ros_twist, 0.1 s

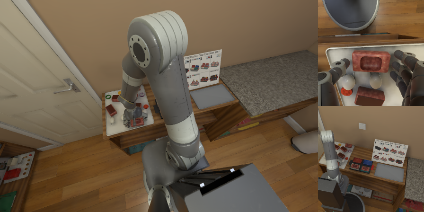R 395 167 46, 0 0 -100, 16 99 0, 106, tips 0 -66 176, 30 64 179, 0 64 178, -30 64 178. Base. Camera 6 133 789, 51 -19 -84, -34 -94 0

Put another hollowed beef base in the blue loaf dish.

twist: {linear: {x: 0.000, y: 0.000, z: 0.000}, angular: {x: 0.00, y: 0.00, z: 0.00}}
gripper: {position: 0.107}
thumb: {thumb_x: 0.000, thumb_y: 0.000, thumb_z: 0.000}
index: {index_x: 0.000, index_y: 0.000, index_z: 0.000}
middle: {middle_x: 0.000, middle_y: 0.000, middle_z: 0.000}
ring: {ring_x: 0.000, ring_y: 0.000, ring_z: 0.000}
cmd_vel: {linear: {x: 0.000, y: 0.000}, angular: {z: 0.00}}
